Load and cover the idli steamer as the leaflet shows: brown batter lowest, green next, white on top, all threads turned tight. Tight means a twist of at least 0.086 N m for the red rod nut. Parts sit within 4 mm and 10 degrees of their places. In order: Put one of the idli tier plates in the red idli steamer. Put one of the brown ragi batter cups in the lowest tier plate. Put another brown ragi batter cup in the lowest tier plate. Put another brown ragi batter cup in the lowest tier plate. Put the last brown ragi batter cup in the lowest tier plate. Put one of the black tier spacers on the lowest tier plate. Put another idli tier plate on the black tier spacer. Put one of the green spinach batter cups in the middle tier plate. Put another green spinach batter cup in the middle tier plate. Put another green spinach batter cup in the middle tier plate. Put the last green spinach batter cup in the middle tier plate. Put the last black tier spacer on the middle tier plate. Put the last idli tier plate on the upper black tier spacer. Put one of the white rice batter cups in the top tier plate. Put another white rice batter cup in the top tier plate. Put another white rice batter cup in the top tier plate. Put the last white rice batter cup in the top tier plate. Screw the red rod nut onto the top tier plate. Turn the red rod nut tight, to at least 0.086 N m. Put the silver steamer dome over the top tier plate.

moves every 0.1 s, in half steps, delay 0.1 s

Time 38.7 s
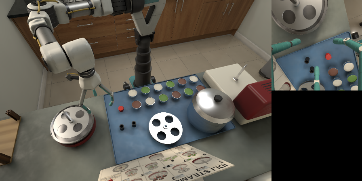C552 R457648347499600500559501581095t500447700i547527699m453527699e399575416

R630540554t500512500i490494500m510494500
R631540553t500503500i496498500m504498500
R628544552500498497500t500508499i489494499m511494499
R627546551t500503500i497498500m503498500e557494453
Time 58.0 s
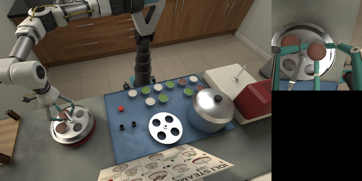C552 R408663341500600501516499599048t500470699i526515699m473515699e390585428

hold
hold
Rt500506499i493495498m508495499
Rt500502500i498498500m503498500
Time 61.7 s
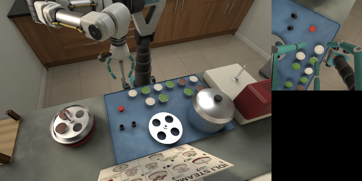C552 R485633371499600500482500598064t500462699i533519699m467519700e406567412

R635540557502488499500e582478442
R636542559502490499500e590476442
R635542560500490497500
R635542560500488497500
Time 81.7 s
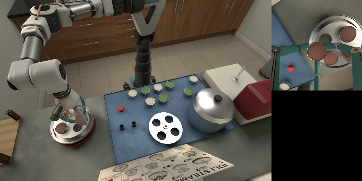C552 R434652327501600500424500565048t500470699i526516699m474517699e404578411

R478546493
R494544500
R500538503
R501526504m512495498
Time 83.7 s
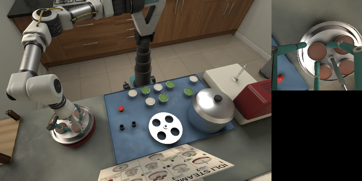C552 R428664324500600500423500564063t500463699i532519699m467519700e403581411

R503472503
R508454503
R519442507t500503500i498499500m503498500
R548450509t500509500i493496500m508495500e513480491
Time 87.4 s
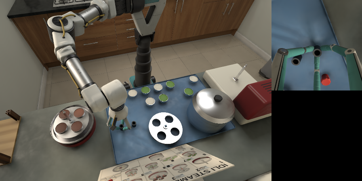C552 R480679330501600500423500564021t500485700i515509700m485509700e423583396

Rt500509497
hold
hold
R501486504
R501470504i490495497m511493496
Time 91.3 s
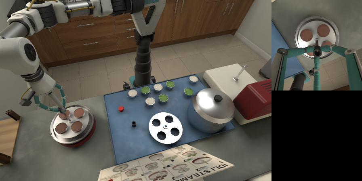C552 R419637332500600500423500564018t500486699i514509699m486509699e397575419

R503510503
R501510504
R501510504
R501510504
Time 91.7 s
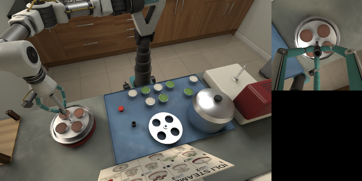C552 R419639332500600500423500564018t500486699i514509699m486509699e397576419

hold
hold
hold
hold
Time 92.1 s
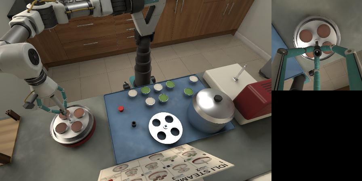C552 R419640332500600500423500564018t500486699i514509699m486509699e397576419

R501510502
R501526502
R500548503
R501564504
R501574504
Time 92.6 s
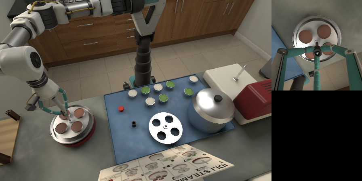C552 R419644332500600500423500564018t500486699i514509699m486509699e397577419

R501572504497500500500
R501560504
R501542504
R501522504
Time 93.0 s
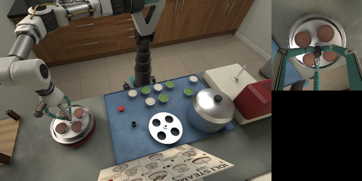C552 R419656332500600500423500564018t500486699i514509699m486509699e396581419

R503510503
hold
hold
hold
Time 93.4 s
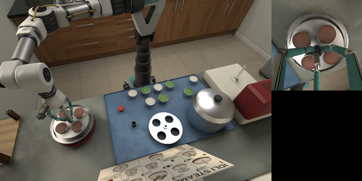C552 R419659332500600499423500564018t500486699i514509699m486509699e396582420

Rt500503499i495498499m506497498
Rt500499500i499500500m500499500
Ri501500500m499500500
Rt500498500i501501500m499501500
Rt500498500i502501500m498501500
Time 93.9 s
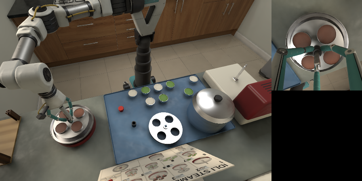C552 R419659332500600499423500564022t500485699i515509699m484509700e396582420

Rt500497500i502502500m498501500
Rt500492500i506503500m494503500
Ri504502500m496502500
Ri503501500
hold
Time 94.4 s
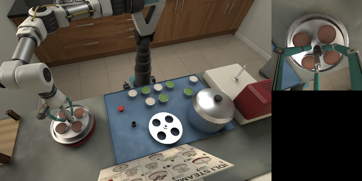C552 R419659332500600499423500564034t500477699i520512700m479512700e396582420

R501490504
R501478504
R501456504
R503430503
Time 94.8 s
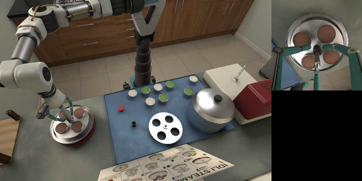C552 R419658332500600499423500564035t500476699i521512700m479512700e396582420

R503412503
R501400502
R500406503e512470489
R501424504
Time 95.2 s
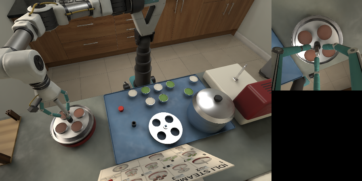C552 R419645332500600499423501564035t500476699i521512700m479512700e396579420

R501448504
R501470504
hold
hold
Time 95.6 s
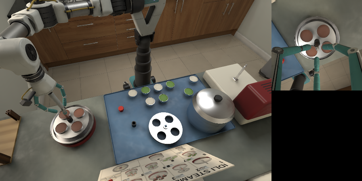C552 R419637332500600499423501564035t500476699i521512700m479512700e397576419

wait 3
Rt500499500i501500500m499500500
Rt500489503i509505503m491505503
Rt500466505i529517505m471517505
Rt500448503i548528502m452528502
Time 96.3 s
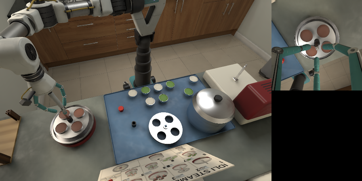C552 R419636332500600499423500564041t500473700i523513700m477513701e397576419

Rt500448498i550529497m450529497
Rt500463495i533519495m467519495
Rm485509496
hold
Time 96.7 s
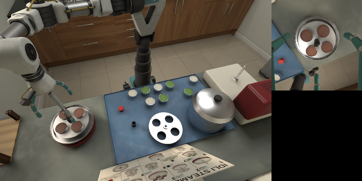C552 R419636332500600499423500564170t500410701i579546701m421546701e397576419

hold
R514500504t500503500i498499500m502499500
R530502503t500508500i494496500m507496500
R555510502t500511500i491495500m510494500
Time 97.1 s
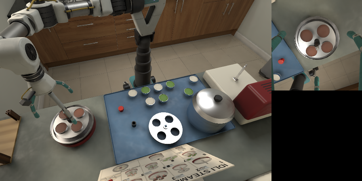C552 R419637332500600499423500564175t500404700i582548700m417548700e397576419

R579514500t500511499i491495499m509495499
R605522501t500511499i492495499m509495499
R623526501t500511500i491495500m509494500
R636528501t500513500i490494500m510494500
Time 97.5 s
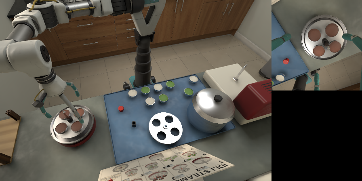C552 R429639332500600499423500564149t500420699i570541700m430541699e399575416

R640530502502500499500t500513500i490494500m511494500e552490450
R642532501t500512500i490495500m510494500e557490447
R643532502t500513500i490494500m511494500e562492446
R642532501t500513500i490494500m511494500e563492450
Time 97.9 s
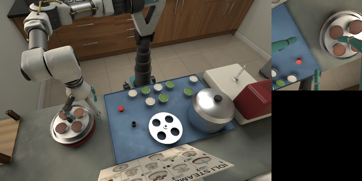C552 R451644331499600500423499564118t500436699i558533700m443533699e407573409

R642530501t500512500i490494500m510494500
R642532501t500512500i490494500m510494500
R642532501t500512491i490494500m510494499
R642532501t500512482i490494494m510494490
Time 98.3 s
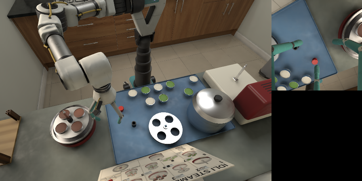C552 R473650331500600500423499564087t500453699i545526700m456525699e418572401

R642532501t500512471i490494483m510494480
R642532501t500511478i490494473m510494471
R640534502t500509488i491495475m509495479
R640540502t500503497i492495485m507496489e605514456
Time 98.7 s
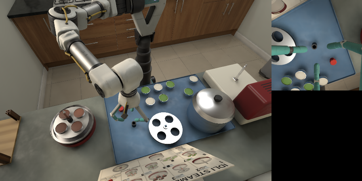C552 R495655330500600501423499564052t500470670i530517682m472516678e432573392

R639542501t500503500i497499495m502499498
R637546502i497499499m502499499
R632552502t500503499i497499499m503498499
R618556501t500500499i498499500m501499500
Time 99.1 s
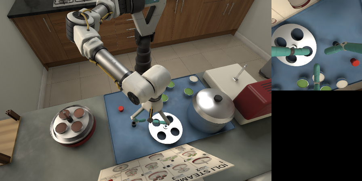C552 R517662330500600501423499564039t500475668i523513668m478513668e450575386

R599558501
R569552503
R542542503
R521526503
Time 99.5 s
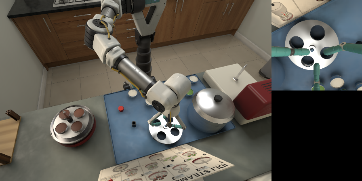C552 R534671329500600501423499564036t500475667i521512667m479512668e465580383

R508512503
hold
hold
hold
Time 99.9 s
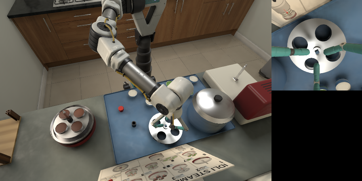C552 R536675329500600500423500564036t500475667i521512667m479512668e467582383

R500506503
R500516503
R500532503
R500540503t500502500i498499500m502499500
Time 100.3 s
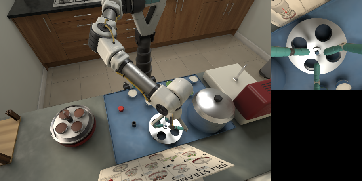C552 R536677330500600500423500564036t500475667i521512667m479512668e467583383

R500540503i498498499m503499499
R500532503t500505498i494496497m506497497
R500520503t500501500i499499500m501499500
Rt500500501i501501501m499500501
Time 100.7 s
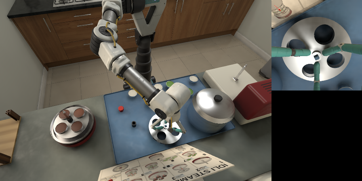C552 R536683330500600500423500564027t500479666i517510666m483510666e467586382

hold
Rt500502501i498499501m502499501
Rt500504501i496498501m504498501
Rm504498500
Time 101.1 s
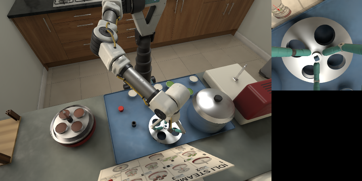C552 R536683329500600500423500564027t500480667i517510667m483510668e467587382

Rt500504501i496497500m505498500
Rt500505500i495497499m500500499
Rt500505500i500500499
Rt500501499i497498498m504498498
Rt500504497i492495496m509494496
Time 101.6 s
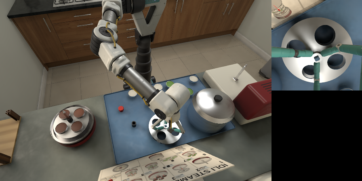C552 R536683329500600500423500564021t500485668i514509668m484509668e467587382

Rt500507495i488493493m513492493
Rt500509495i488493493m513493493
Ri488494493
Rt500508496
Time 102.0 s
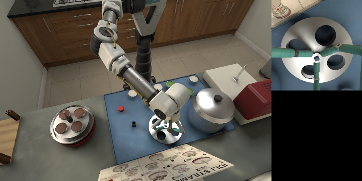C552 R536684330500600500423500564019t500485666i514508667m486508667e467587382

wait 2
R500488503
R500474503
R500458503
R500442503
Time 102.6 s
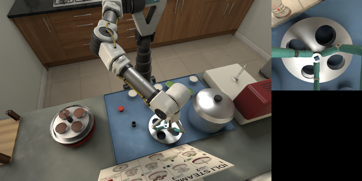C552 R536682330500600500423500564019t500485666i514508667m486508667e467587382

R491430502
R479422503500502500500
R451416505500504500500e451454508
R425414505500506500500
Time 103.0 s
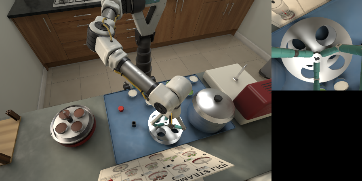C552 R534672329500600500423500564019t500485666i514508667m486508667e465582383

R399420506500506500500
R383428506500506500500
R375438506501506502500i487494493m513495493
R371444507501506502500
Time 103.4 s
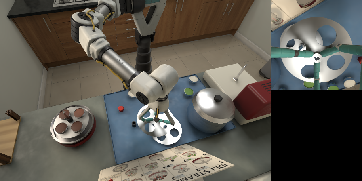C552 R518660330500600500425501567019t500485666i514508667m486508667e451574385

R368450507501506502500
R368454507500506500500
R365458507500506500500e407494542
R365460507e409492548
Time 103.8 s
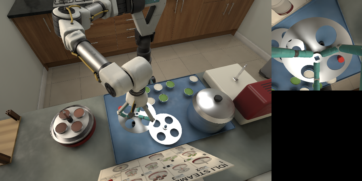C552 R497653330500600500428501569019t500485666i514508667m486508667e434572391

R363464508501506502500
R363466508
R365466507501506502500
R363466508501506502500
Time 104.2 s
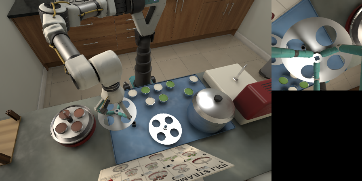C552 R476647331500600500430500571019t500485666i514508667m486508667e420571399

R363466508
R362468506498506501500t500507497m514496494
R362472506500506500500
R362474506500506500500e449510548
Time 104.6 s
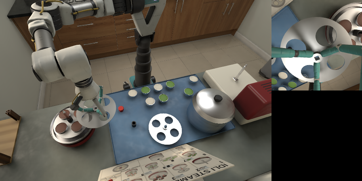C552 R454643332500600500432501573019t500485666i514508667m486509667e408573408

R362478506501506502500
R365486507500506503500
R376498507500506503500
R392510507500506503500
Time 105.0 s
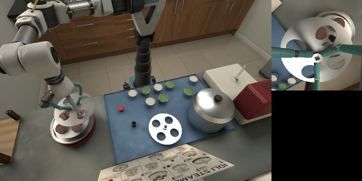C552 R432640332500600500434500575019t500486666i514508667m486509667e400574415

R423518506
R453522507500504500500
R477516504
hold
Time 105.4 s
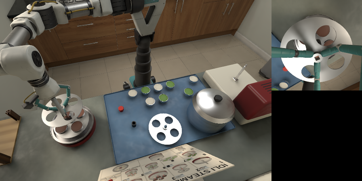C552 R419643333500600500436500577019t500486666i514508667m486509667e396577419

Rt500506498i486494492m514495493
hold
hold
R503498503498498501500
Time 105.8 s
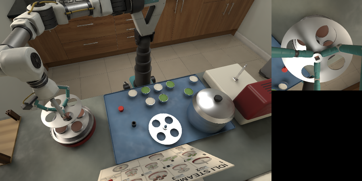C552 R418644333500600500437500577019t500486667i514508667m486509667e396578420

R503500503498494501500
R504502502
R503504503500494500500
R503506503
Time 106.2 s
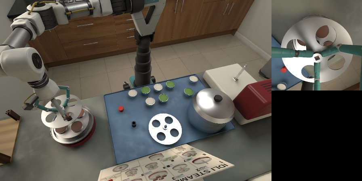C552 R418645332500600500435500576019t500486667i514508667m486509667e396578420

R503508503
R503510503
R503510503
R501510504
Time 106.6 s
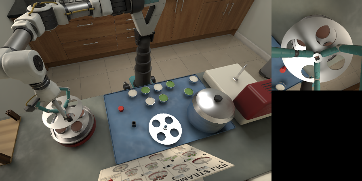C552 R419647332500600500434500575019t500486667i514508667m486509667e396578420

R501510504
R501510504
R503510503
R503510503
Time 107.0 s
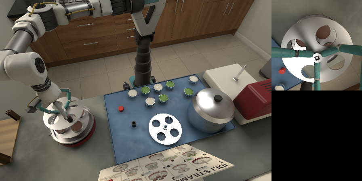C552 R419649332500600500434500575019t500486667i514508667m486509667e396579420

R503508503
R501506504
hold
hold
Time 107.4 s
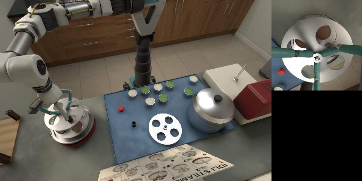C552 R419651332500600500434500575019t500486667i514509667m486509667e396580420

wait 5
Rt500505497i486495491
hold
hold
R503508503
